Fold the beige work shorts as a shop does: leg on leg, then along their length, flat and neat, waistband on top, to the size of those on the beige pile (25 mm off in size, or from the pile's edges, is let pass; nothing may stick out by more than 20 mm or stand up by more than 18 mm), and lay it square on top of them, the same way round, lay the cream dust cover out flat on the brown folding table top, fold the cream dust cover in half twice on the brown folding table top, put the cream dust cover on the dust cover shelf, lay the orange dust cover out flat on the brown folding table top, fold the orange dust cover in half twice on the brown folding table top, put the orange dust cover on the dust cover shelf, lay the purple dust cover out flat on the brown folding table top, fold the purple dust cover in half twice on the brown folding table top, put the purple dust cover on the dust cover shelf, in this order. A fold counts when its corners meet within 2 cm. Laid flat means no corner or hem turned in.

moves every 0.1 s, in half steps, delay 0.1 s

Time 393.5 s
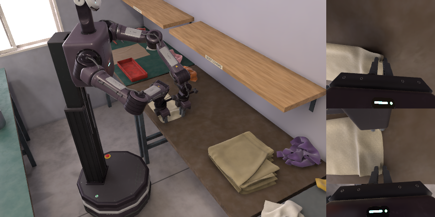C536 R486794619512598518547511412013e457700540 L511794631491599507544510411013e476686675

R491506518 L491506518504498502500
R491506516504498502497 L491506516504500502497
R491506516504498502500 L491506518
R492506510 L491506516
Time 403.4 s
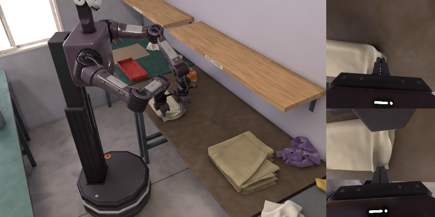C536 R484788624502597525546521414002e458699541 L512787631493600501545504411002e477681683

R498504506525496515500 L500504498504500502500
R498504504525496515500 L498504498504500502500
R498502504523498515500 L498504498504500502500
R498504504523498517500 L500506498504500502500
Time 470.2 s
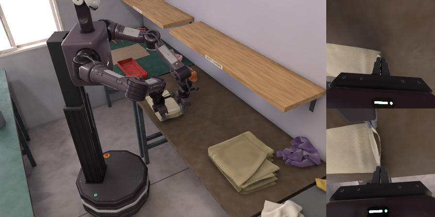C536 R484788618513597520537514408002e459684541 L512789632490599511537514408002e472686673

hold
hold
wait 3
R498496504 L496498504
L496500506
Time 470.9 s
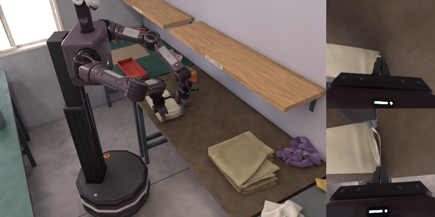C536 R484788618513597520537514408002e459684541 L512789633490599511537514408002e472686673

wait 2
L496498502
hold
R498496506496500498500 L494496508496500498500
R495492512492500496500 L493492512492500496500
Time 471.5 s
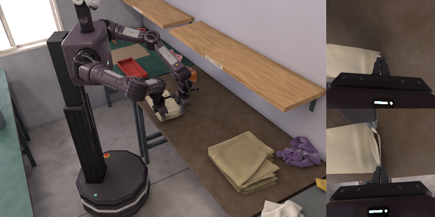C536 R484788618513597519537513408002e459684542 L511789633490599511537514408002e473685675

R491486520488500495500 L493488520488500495500
R489484525486500495500 L491484522484500495500
R489484525484500495500 L489484523484500495500
R487486525486500495500 L491484520486500495500
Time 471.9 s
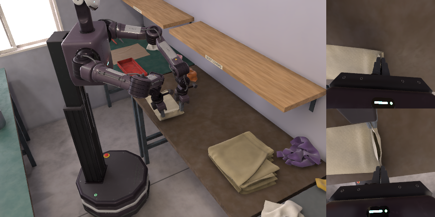C536 R483785623517598510537503407002e464683551 L510786637494600501537503407002e475682692

R487486525488500495500 L491484520488500497500
R489488523490500496500 L491486518492500496500
R491492518494500496500 L493488512494500496500
R493494512 L494492506
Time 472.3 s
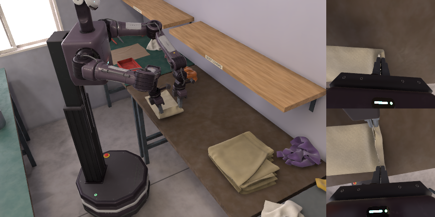C536 R480783628520598502537494407002e467683561 L509784641498600493537494407002e475680703

L496496502498500500500
L498498500
hold
hold
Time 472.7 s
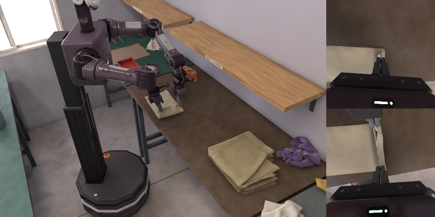C536 R480782629520598501537493407002e467683561 L508783642498600491537493407002e474680704

hold
hold
hold
L498498498
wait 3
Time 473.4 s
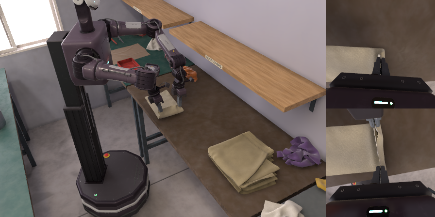C536 R480782629520598501537493407002e467683561 L508783641498600491537493407002e474680704

B499503500
B494513500
R498498502498500500500 B488526500
B482538500
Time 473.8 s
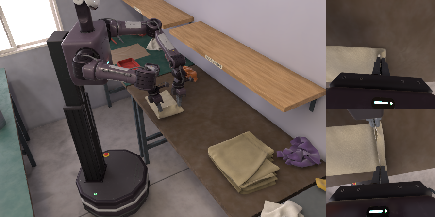C536 R478783633520598501537494407002e465683568 L507783646497600492537494407002e472680710

B478547500
B476552500
B476552500
B478547500
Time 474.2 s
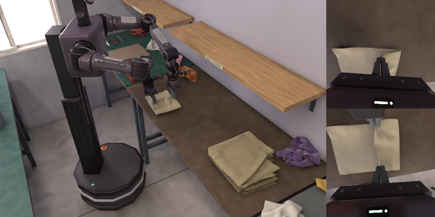C536 R468782658520598500537493408002e456683590 L497783670498600491537493407002e463680732

B482540500
B487529500
B492516500
hold
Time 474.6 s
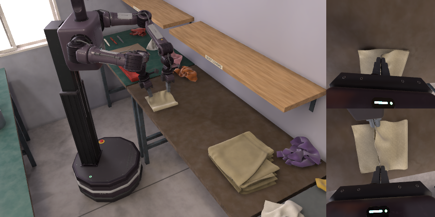C536 R463782672520598500537492408002e450683604 L491783684498600491537492407002e458680745

hold
hold
L498498502
hold
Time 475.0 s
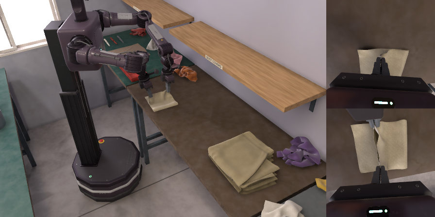C536 R463782670520598501537493407002e450683604 L492783683498600492537493407002e458680745

hold
hold
hold
hold
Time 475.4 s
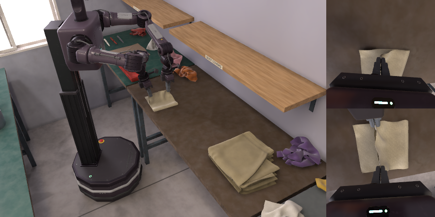C536 R463782671520598500537493408002e450683604 L492783683498600491537493407002e458680746

hold
hold
R494500506496500498500 L496500504496500498500
R491502510494500496500 L494502508492500496500
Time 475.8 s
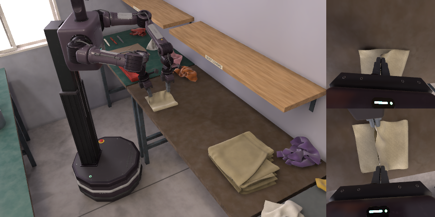C536 R463782671521598499537492408002e451683605 L492783683498600490537492407002e457680747

R487506519490500497500 L493508516488500497500
R483510523488500495500 L491510518486500495500
R483512525488500495500 L491512518486500493500
R485514523488500495500 L491512518486500495500
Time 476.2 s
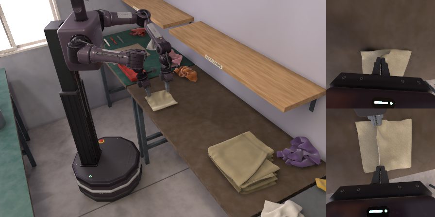C536 R460785676524597491537483409002e452686617 L490785687502598480536481409002e454682757

R487516521490500497500 L493512516488500495500
R487518521492500496500 L493512516488500495500
R489518519492500496500 L493514516490500497500
R489518519492500496500 L493514516492500496500
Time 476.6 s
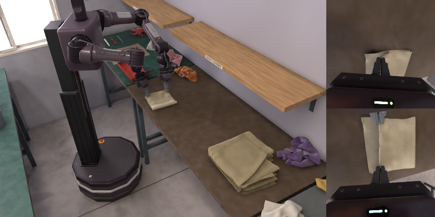C536 R458789681527595484536475410002e451689628 L489789691505596471536472411002e450685766

R491512514 L495510512
R494506508 L496506508
R496504500500500500500
hold
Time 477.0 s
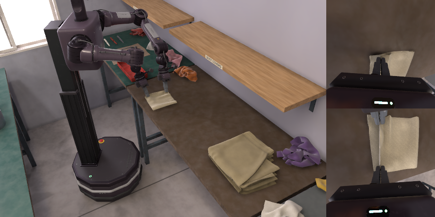C536 R457791683528594482536473411002e450691633 L488790693506595470535470412002e449686769

hold
hold
R494498500 L500498500
R492500498500500500506 L500498500498500498506
R492500496
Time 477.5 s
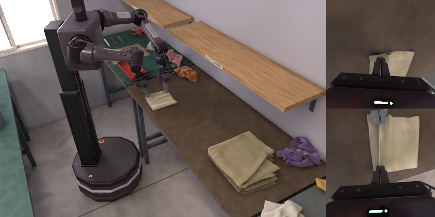C536 R457791684528594482536473411002e450691633 L488790693506595469535469412002e449686769

L500498500500498500500
hold
hold
hold
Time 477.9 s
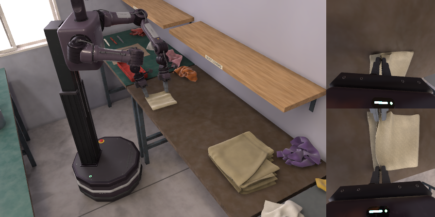C536 R456791683528594482536472411007e450692633 L488790694506595469536469412006e449686769

R500498500500500500507 L498498498500500500508
R498496502 L496496500
R496494502500500500507 L496496502500500500506
R494494502 L496494504
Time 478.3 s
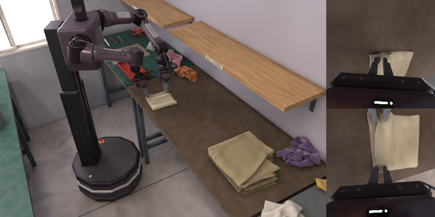C536 R456791684527594482536472411020e450691633 L488790694506595469536469412020e448686769

R496496504500500500506 L496494504502500500507
R496496504 L496494502
R496496502500500500507 L496494502500502498507
R496496502 L496494504
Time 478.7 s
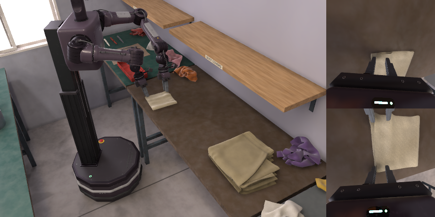C536 R456790685527594482536472411033e450691634 L488789695506595469536469412034e448685771

R496494504 L496496504500500500500
R496494504 L496496502
R496494502502500500500 L496494502
R498488500506500502500 L496488502
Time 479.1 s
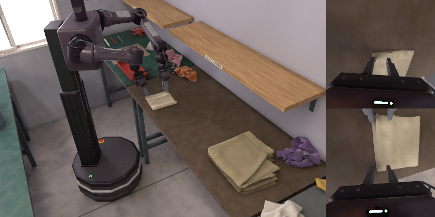C536 R455789686527594482536472411034e450691635 L487789696506595469535469412034e448685771

R500480498512500503500 L496482502500500500504
R500472494518500507500e511478445 L496474500
R500466492522500509510 L496470500502500500516
R500466490520498505500 L500470500504500502500
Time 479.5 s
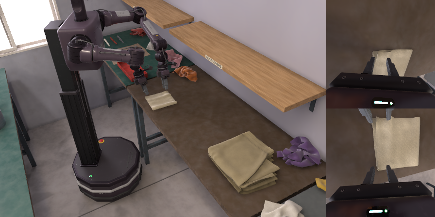C536 R456784686524597492537484409034e452687623 L487784697506595469535469412034e447682773

R499472488518498503517 L504474498508500504525
R499478482516498501500 L510476496514500505500
R501480476512496499514 L512480495520500507513
R501484472510496496500 L516484495524500509500
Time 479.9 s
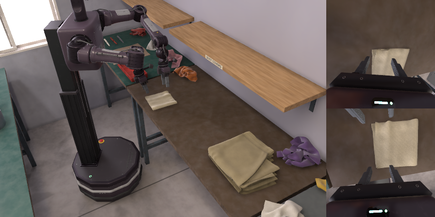C536 R456779682522597505539496408058e451684609 L489779696503597477536477410070e451678767

R499488472510496494500 L516488493525500511504
R497494478506496496500 L512492493520500509500
R497498486502496498500 L508496496514500503500
R498500494 L502498500506500502500
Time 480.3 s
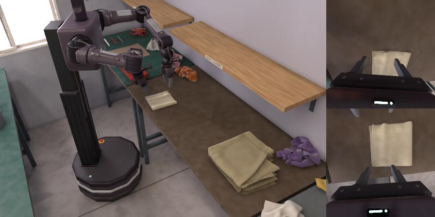C536 R456777677525596512542500409060e450683601 L492777695497600493537495407080e456676754

hold
hold
L498500500
hold
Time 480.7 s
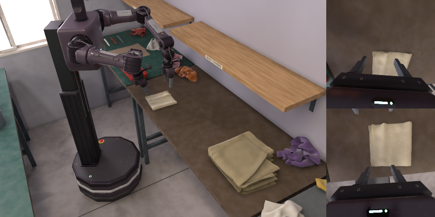C536 R456777677525596512542500409060e450683601 L493777695496600495537496407080e456676754

hold
hold
R498500498
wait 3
R496494492500498498500 L501500488498500498504
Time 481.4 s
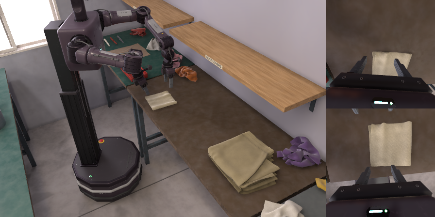C536 R456777677525596512542500409060e449683600 L493777695496600495537496407080e456676754

R493490484502496496500 L505504476494500494511
R493486476502492494500 L506508462492500492500e501508488
R492482468500488494500e490480464 L510512451490500491521e501510482
R490482462500486492500e486476459 L511514447487498489500e501514484
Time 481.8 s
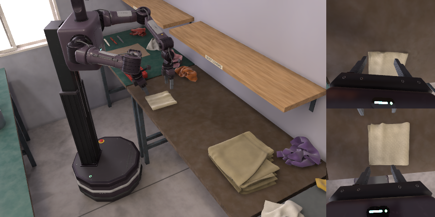C536 R455775673527595513547499412060e448681594 L494779689500599489537490408080e457678752

R490482460500484490495 L510516451487498489530
R492482454499480488500 L506520464490500493500
R492482452499478486500 L503520476494500494500
R492486452497476484505 L501518490
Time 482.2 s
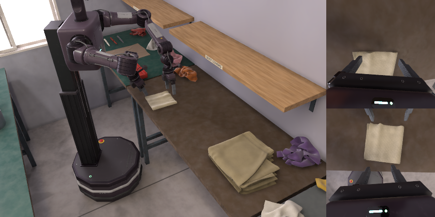C536 R453771663533593517558494419059e442677581 L497783680507598481537480409110e457682749

R492488456497476482500 L498516498
R494490462495478482500 L498514500
R494492466495480482500 L498514500
R497494476497484486500 L498510502
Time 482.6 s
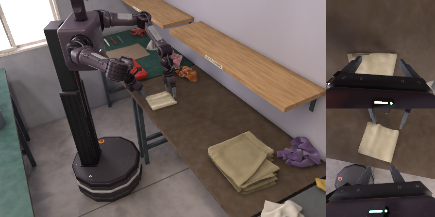C536 R452769654541589521570484431055e431675568 L497787678508598481537480409110e457684748

R497496486498490492500 L498506502
R498498494 L498504502
R498500500500498498500 L498506502
L498508502
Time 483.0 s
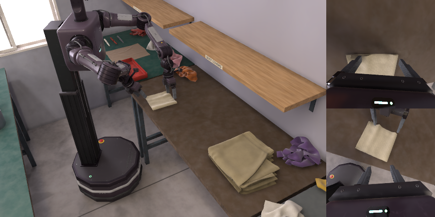C536 R452768650545587523573479435055e427675564 L497789678508598481537480409110e457685748

L496506502
L496502502
L498500502
hold
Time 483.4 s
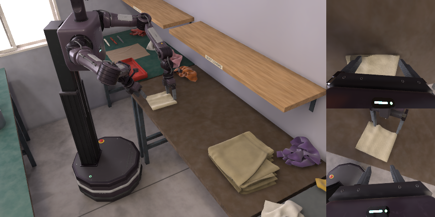C536 R452768650545586523574479436055e427675564 L497790679508598481537480409110e457686748

L498498504
L496498506
L494498508
L494498508
L494498508
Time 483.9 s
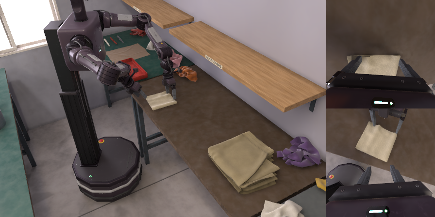C536 R452768650545586523574479436055e427675564 L496790680508598481537480409110e456685749

L494498508
L496500508
hold
L496500502
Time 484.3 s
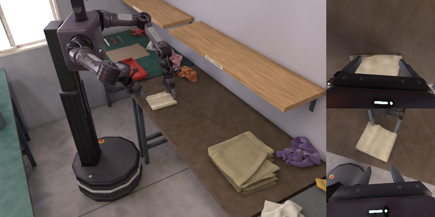C536 R452768651545586523574479436055e427675564 L496790681508598481537480409110e456685750

L496498502
hold
hold
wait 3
R498498504
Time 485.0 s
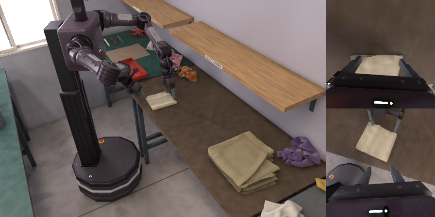C536 R452768651545586523574479436055e427675564 L495790681508598481537480409110e456685750

hold
hold
hold
L498500502
L498502502
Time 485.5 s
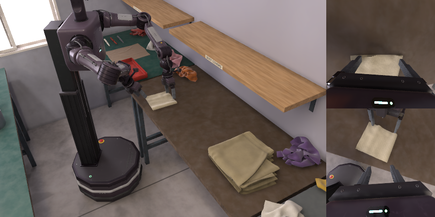C536 R452768651545586523574479436055e427675564 L495790681508598481537480409110e456685750

hold
L496500504
L496500506
L496500508
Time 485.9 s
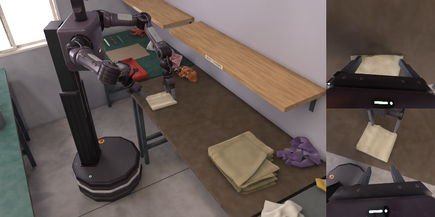C536 R452768651545586523574479436055e427675564 L495790682508598481537480409110e456685751

L494500508
L494500508
L496500508
hold
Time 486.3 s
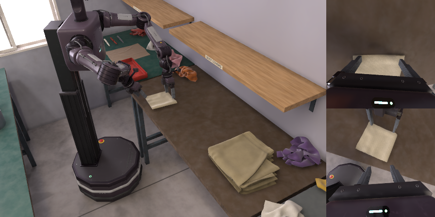C536 R452768651545586523574479436055e427675564 L495790683508598481537480409110e456685752

hold
hold
L496490502
L498480502
L510472502506500500500
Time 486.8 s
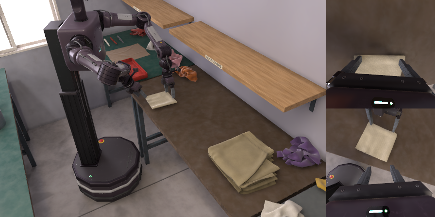C536 R452768651545586523574479436055e427675564 L494789684508598481537480409110e455684753

L522472503516500501500
L532484504524500503500
L536498506526500503500
L526504507520500501500
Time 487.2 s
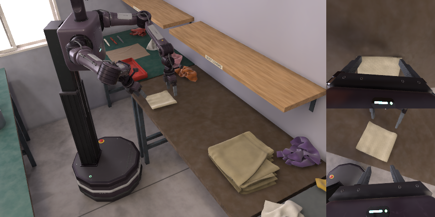C536 R452768651545586523574479436055e427675564 L500785685506600495537493407110e458682740

L514506505514498499500
hold
hold
hold
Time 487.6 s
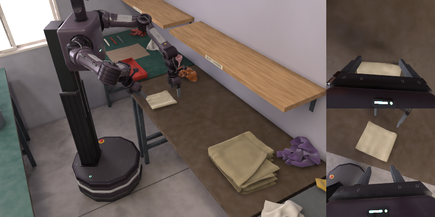C536 R452768651545586523574479436055e427675564 L504786685506600503538501407110e458682734

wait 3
L498498502
L498498504
hold
hold
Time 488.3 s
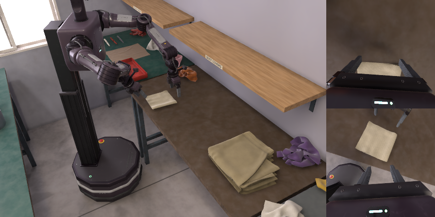C536 R452768651545586523574479436055e427675564 L504786685506600503538501407110e458682735

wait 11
L496502502
L494508502
L494512502
L494514500
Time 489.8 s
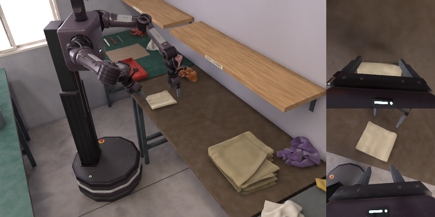C536 R452768651545586523574479436055e427675564 L503788686506600503538501407110e458683735

L492518500
L492518500
L492518500
L494516500
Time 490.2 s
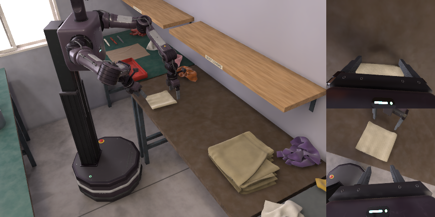C536 R452768651545586523574479436055e427675564 L502792685506600503538501407110e458686734

L496512500
L498508500
L496504500
L490502500
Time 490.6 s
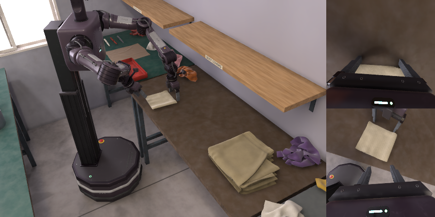C536 R452768651545586523574479436055e427675564 L502794685506600503538501407110e458687733

L486502497
L480502495
L476502493
L476502491
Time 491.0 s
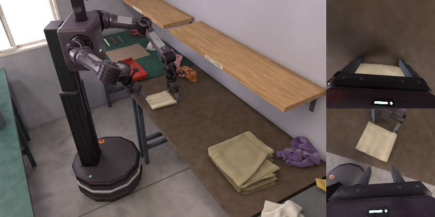C536 R452768651545586523574479436055e427675564 L500794684507600503538500408110e458687735

L476502491
L476502491500500502500
L476502491500498502500
L476502493500498502500
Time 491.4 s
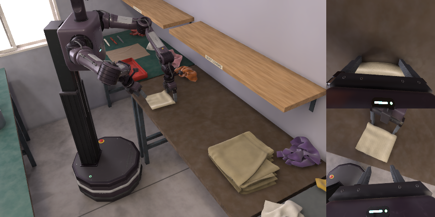C536 R452768651545586523574479436055e427675564 L496794683507600503539500408110e458687735

L482502495500498502500
L486502497
hold
hold
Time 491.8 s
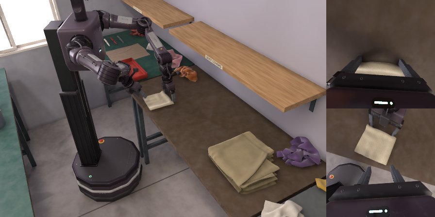C536 R452768651545586523574479436055e427675564 L494794682507600503541500409110e458687735

hold
L490502498
L488502499500500502500
L484502497500498502500
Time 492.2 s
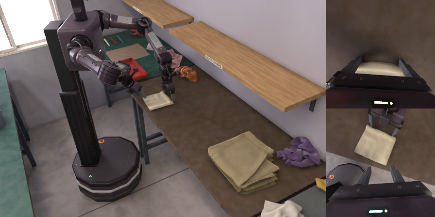C536 R452768651545586523574479436055e427675564 L493794681507600503541500409110e458687735

L482502495
L482502493
L480502493500498502500e500498492
L480502493
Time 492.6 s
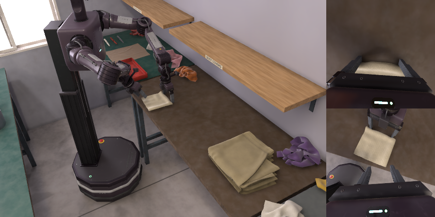C536 R452768651545586523574479436055e427675564 L491794680507600503543500410110e458687735

L484502495500498502500
L482502495
L480502493500500500500
L484502495500498500500
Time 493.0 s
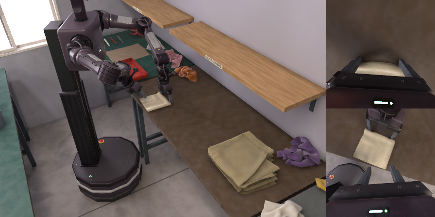C536 R452768651545586523574479436055e427675564 L488794679507600504545500411110e458687735

L486502495
hold
hold
hold
